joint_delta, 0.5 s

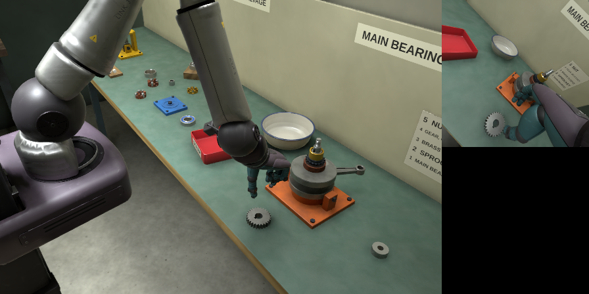R joints 16 44 -25 123 -66 -41 36, 431 -173 111, 0 0 -100, 99 10 0, 51, tips 15 14 125, 24 80 125, 6 79 126, -9 40 66, -21 40 59. Torso joints 813. Base. Camera -71 -602 692, 53 62 -58, 75 -66 -1

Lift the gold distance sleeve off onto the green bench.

R437380461372165556905475t501522496i499489499m500489498r499500499l500500499 B500500500
